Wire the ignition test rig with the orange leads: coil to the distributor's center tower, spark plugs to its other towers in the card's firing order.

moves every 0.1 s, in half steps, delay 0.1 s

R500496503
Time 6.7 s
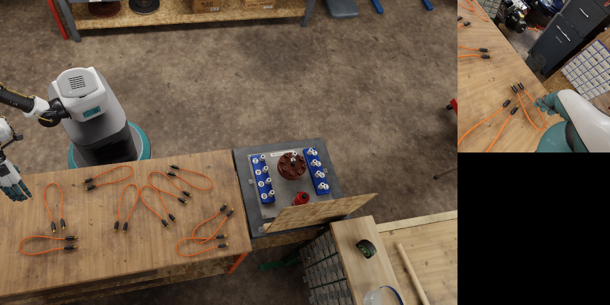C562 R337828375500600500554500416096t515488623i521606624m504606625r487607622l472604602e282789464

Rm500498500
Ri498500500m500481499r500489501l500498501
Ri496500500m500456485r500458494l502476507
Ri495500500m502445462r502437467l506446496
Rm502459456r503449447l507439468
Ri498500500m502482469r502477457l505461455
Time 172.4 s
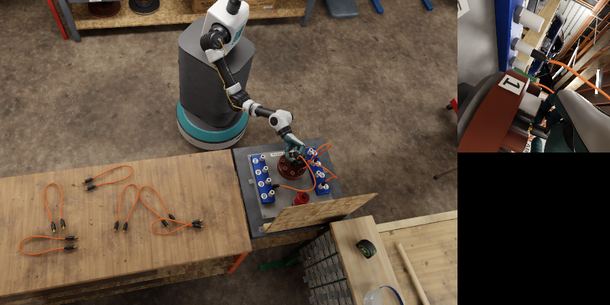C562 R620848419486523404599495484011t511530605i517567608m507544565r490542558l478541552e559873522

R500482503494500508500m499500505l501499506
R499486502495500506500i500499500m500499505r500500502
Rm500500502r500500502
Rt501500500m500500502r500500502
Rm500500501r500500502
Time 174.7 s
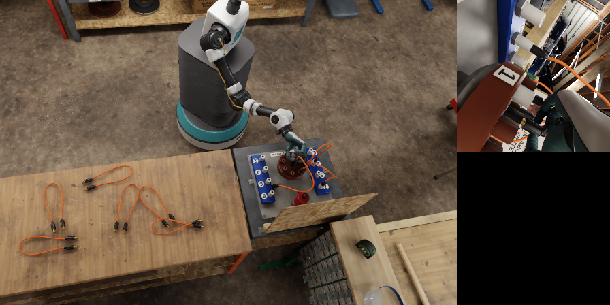C562 R620845418484517403599500484005t517535607i518565608m506544574r490540566l479539559e560872522

Rt504526481i506474482r500500497l500500497
Rt504528479i506474480m500500497l501500497
Rt503518490i504483490m500500499r500500499l501500499
Rt500502499i500497499m500500501r500500502l500500501
Rt500497501i500502500m500500502
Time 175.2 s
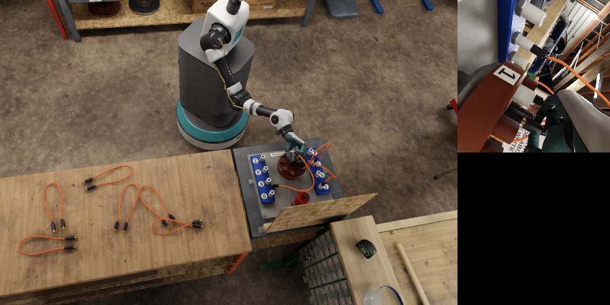C562 R620845418484517403599500484000t518537605i518562606m506544571r490540563l479539556e560872522

hold
Rt500499501l500500501
hold
R499496502i500499500
R500496500
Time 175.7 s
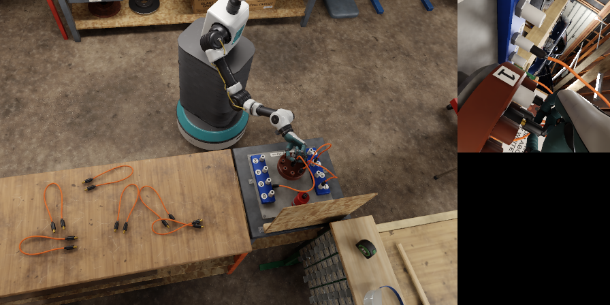C562 R620845418484518403599500484005t518534606i518564607m506544573r490540565l479539558e560872522

Rt501501499
R500496500t501501498
R499496502t500501498
hold
Rt500501499
Rt500501500i500498500m500500502r500500501l500500501
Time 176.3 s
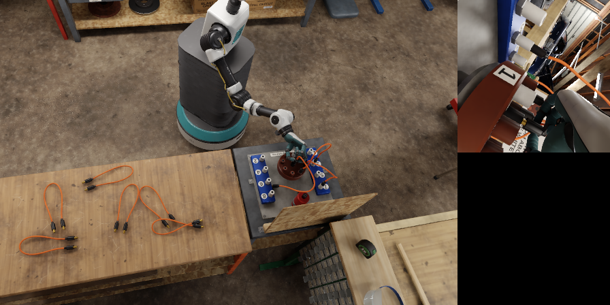C562 R620845418484518403599500484005t518534605i518564607m506544573r490540565l479539558e561871522

Rt502514494i503486494m500500499r500500499l500501499
Rt503525485i505477485m500500497r500500497l501501498
Rt505529480i506474480
Rt504527480i505474480m500500497r500500497l501500498
Rt505527480i506473480m500500497r500500497l500500498
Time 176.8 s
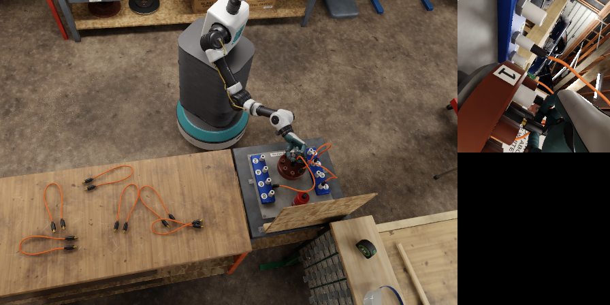C562 R620845418484518403599500484000t517537604i518562606m506543570r490540563l479540557e560871522

Rm500500497l500500498
Rm500500497r500500497l500500498
hold
Rm500500497r500501497l500501498
hold
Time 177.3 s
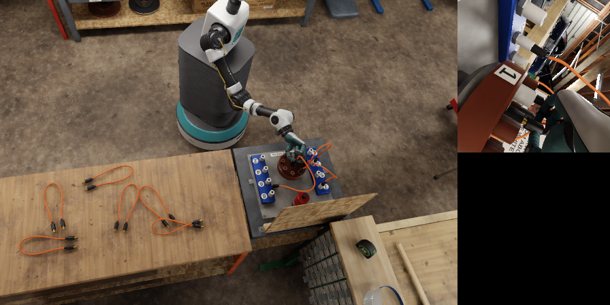C562 R620845418484517403599501484000t517538604i518562606m506544566r491540559l479540554e560871522

hold
Rt503517489i504481489
Rt501503499i501496499m500500501r500500501
Rt500499500i500501500l500499501
Rt500498501i500503500
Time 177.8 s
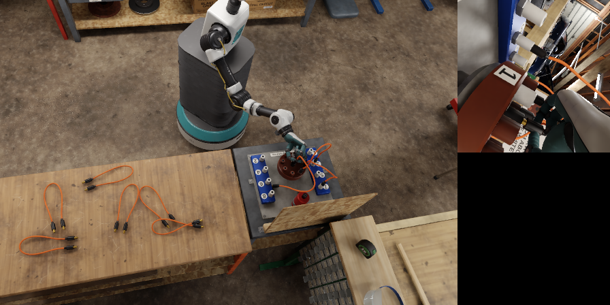C562 R620845418484517403599501484002t517536605i518562607m506544564r491541558l479541552e561871522

hold
hold
Rt500500499
R503496500t500501499
R504496498t500501499
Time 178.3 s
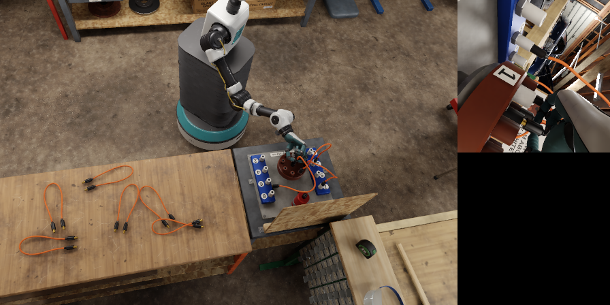C562 R620845418484517403599500484005t517534605i518565607m506544565r491541558l478540553e561871522

Rt500501499i500498500
Rt500502499
hold
hold
Rt500498502i500496501m500500509r499499508l500499506
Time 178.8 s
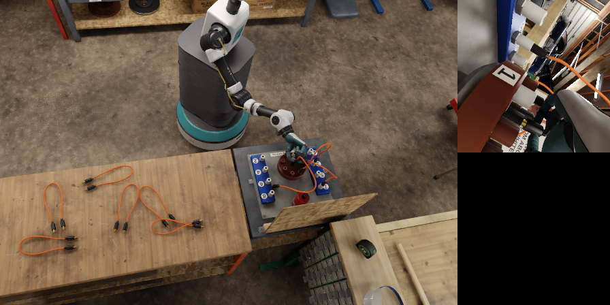C562 R620845417484518403599500484005t517534605i518563607m506544565r491541558l478540553e561871522

hold
Rt501502500i500498499
Rt503517492i503488492m500501500r500501500l501501500
R499496502t504528482i505478483m500500497r500500497l501501497
Rt505530478i506475480
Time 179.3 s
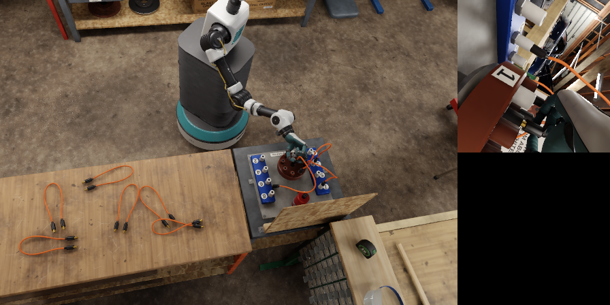C562 R620845417484517403599500484003t517534605i519561607m506544573r490540566l478539559e561871522

Rt505528479m500500497r500500497
Rt505528480i506474480m500500497r500500497l501500498
Rm500500497l501501498
Rm500500497r500500497l500500498
Ri507473480m500500497l500500498
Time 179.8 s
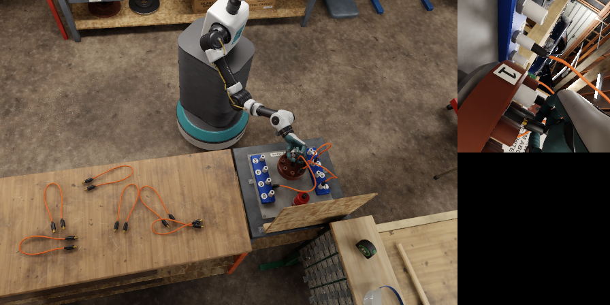C562 R620845417484517403599501484000t516538604i518561606m507544567r490540561l479540555e561871521

Rt506527479m500500497r500501497l500500498
hold
Rm500501498r500501498l500501498
hold
hold
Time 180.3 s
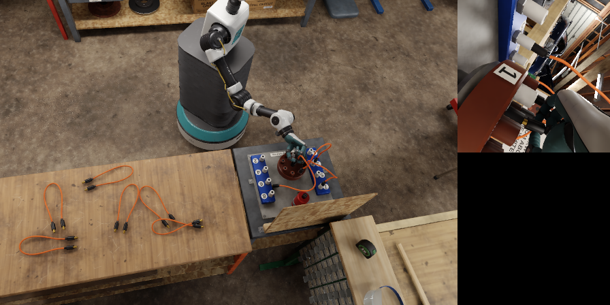C562 R620845417484517403599501484000t517538604i518561606m507544563r490541558l478541552e561871521

R502500504t506527479r500501499l500501499
R503508502501500498500
R504514501503500500500
R504516501r500501499
R506518502
hold
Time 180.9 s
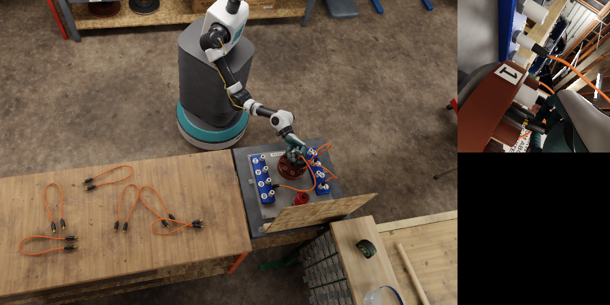C562 R620845417484518403599500484000t515539604i518560606m507545563r490543557l478542551e561870521

hold
R508526503503500502500
R509536504505500504500
R511546505
R512554504506500505500
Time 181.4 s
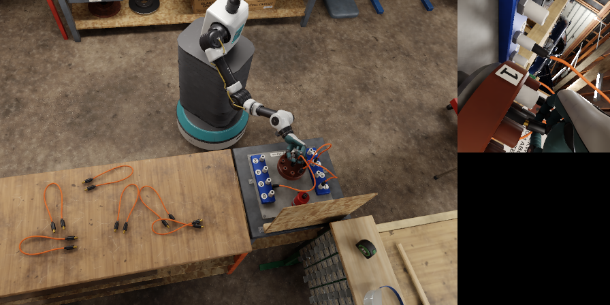C562 R620846417485518403599500484000t514539604i518560606m507545563r490543556l478542551e561870521

R513560502
R513564499508500506500t509528478i507472478
R511562498
R510554497
R508536506t512531472i506479481
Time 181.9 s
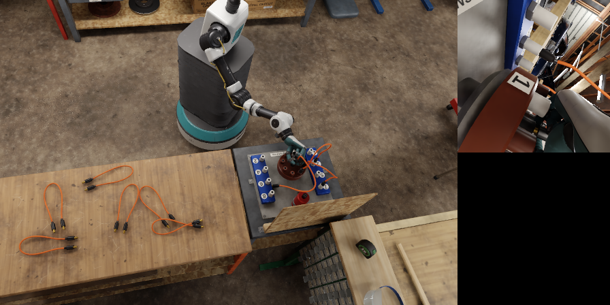C562 R621850416485520403599501485000t512538608i520550604m507546560r490543556l478542550e561870521

R505532511t512534469i506477481
R505532514
R507532515t512534468i506476479
R508530513t506503498i499502502m500499504l501500501
R509530511m500498508r500498504l501498504
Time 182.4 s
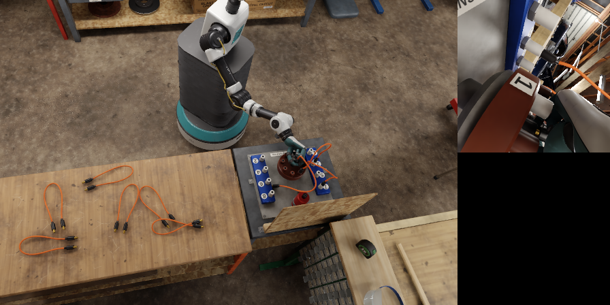C562 R621850416485519403599501485000t511540609i520548607m507546560r490543556l478542550e561871522

R505530511m500498510r500498506l501498506
R499520509502502501500t513539462i508472469m500499506r500499504l500499504
R500518507m500501502r500501499l500501499
R503518510m500501501r500500497
Rt514536464m500500501r500501497
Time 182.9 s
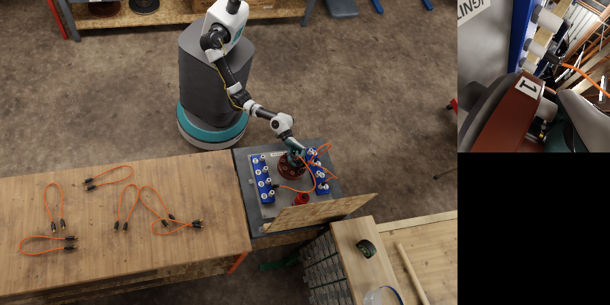C562 R621852416485521403599501485000t511542609i519549608m507546562r490542559l478541554e561871522

Rr499501498l500501498
Rr499501498
hold
hold
hold
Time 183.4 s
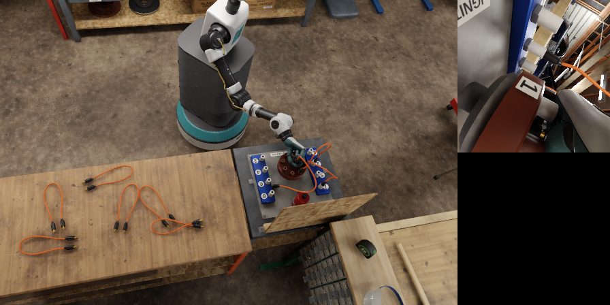C562 R621852416485521403599501485000t511544609i519549608m507546560r490543556l478542552e560871522

R502506507500500503500t513530470i507476474
R498498503499500502500t509516485i503490488m500499504r500500502l501498502
R498496503t506493496i499509498m499499509r500499505l501497504
R498496503499502502500t505484499i498517500m499498510r500498506l500498504
Rt506484499i498520499m499498511l500499503
Rt506488499i498518499m500499510
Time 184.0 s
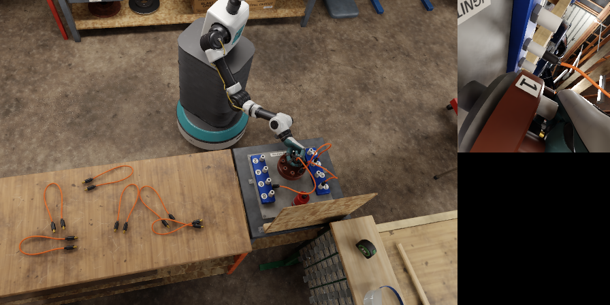C562 R621852416486520403599501486000t513535609i519554608m506545563r490542560l478539555e559872521

R502496497t504494497i498515499m500500508r500500502l501500502
R502492494t501500498i498513501m500500508
R501486496500504500500t499503499i498513502m500501509r500500502l501500502
R501480496498504499500i498512504m500501509r500500502
R501476496m500502510l500500502
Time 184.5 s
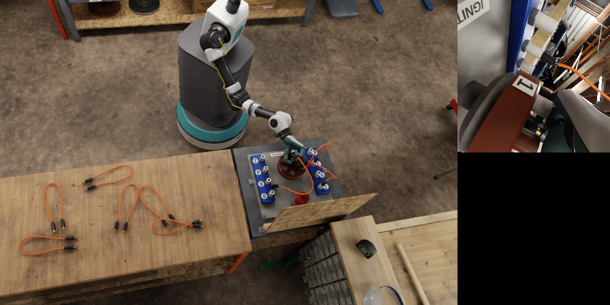C562 R620851418486520403599501486013t518526606i518565604m506543572r490541564l479539558e559872522

R500472497498504499500i497510504r500499501l500500501
R497470498498504499500i497510504r500499501
R497472498497504498500i497509504m499501505
R497472500m499501503
R499472502i498506503m499500501
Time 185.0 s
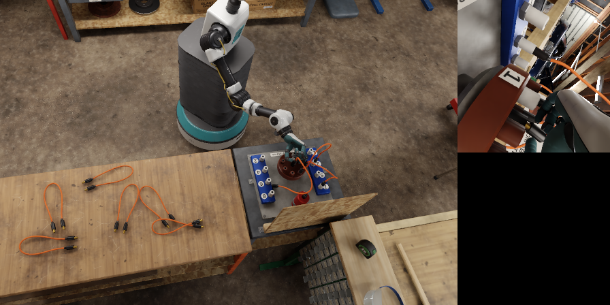C562 R620846418486519403599501486014t518528606i517569608m506545581r490540566l478539560e560871521

R496478505500502500500i500498500m500499498
R498480506i500496500m500499495
Ri501493498
Ri501494498m500499497
Rm500499498
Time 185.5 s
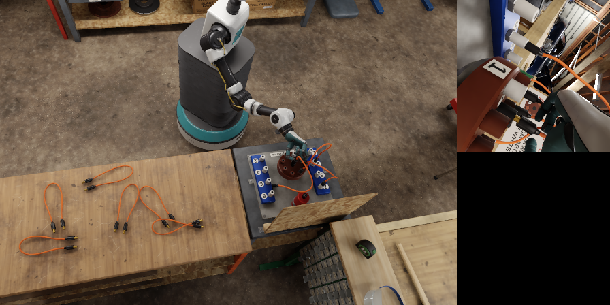C562 R620842418485518403599500485014t517527606i517570609m506544578r490540566l478539560e561870521

R498496503497500500500m501499498
Rm501500498
Rm500500498
R499496504t500503501i501495500m500501498
Rt500504501
